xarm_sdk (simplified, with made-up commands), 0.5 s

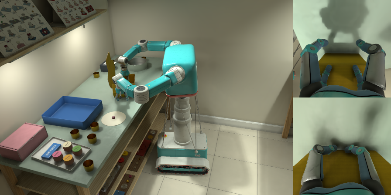R 507 -110 15, 1 0 -100, -79 61 -1, 24, tips 0 -25 122, 18 0 122, 0 12 121, -12 0 121. L 458 227 76, 6 -42 -90, 60 74 -30, 90, tips 0 52 123, 52 0 123, 0 -51 123, -52 0 123. Base. Camera -28 1883 1084, 15 -84 -52, -99 -13 -8
right.set_servo_cartesian([507.5, -110.4, 15.1, -179.2, 0.3, -127.4])
right.set_gripper_position(159)
right.move_thumb(0.0, -25.1, 121.8)
right.move_index(17.6, 0.0, 122.0)
right.move_middle(0.0, 11.8, 120.9)
right.move_ring(-11.9, 0.0, 121.1)
left.set_servo_cartesian([458.5, 227.2, 75.6, -161.4, 17.4, 146.4])
left.set_gripper_position(604)
left.move_thumb(0.0, 51.7, 123.2)
left.move_index(51.7, 0.0, 123.5)
left.move_middle(0.0, -51.2, 122.9)
left.move_ring(-51.6, 0.0, 123.3)
base.move(0.0, 0.0, 0.0)

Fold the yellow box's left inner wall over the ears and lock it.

right.set_servo_cartesian([506.6, -111.3, 7.4, -179.6, 0.3, -127.4])
right.set_gripper_position(160)
right.move_thumb(0.0, -24.5, 122.4)
right.move_index(15.8, 0.0, 120.7)
right.move_middle(0.0, 11.9, 120.8)
right.move_ring(-11.4, 0.0, 120.5)
left.set_servo_cartesian([470.0, 161.6, 103.6, -161.6, 17.2, 146.3])
left.set_gripper_position(610)
left.move_thumb(0.0, 51.2, 123.4)
left.move_index(52.0, 0.0, 123.5)
left.move_middle(0.0, -52.3, 123.4)
left.move_ring(-51.6, 0.0, 122.8)
base.move(-0.1, 0.0, 0.0)
